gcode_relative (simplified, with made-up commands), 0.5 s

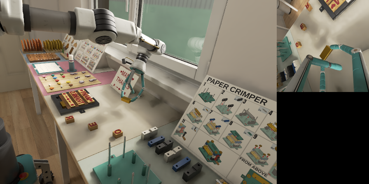R 592 -205 69, -54 -23 -81, 75 31 -58, 67, tips 0 53 154, 29 17 199, -29 16 199. Base. Camera 140 -860 495, 56 70 -44, 80 -59 9

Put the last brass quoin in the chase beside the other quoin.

G91 G1 X-44.6 Y37.2 Z12.0 A4.5 B-11.8 C27.3 S52.5
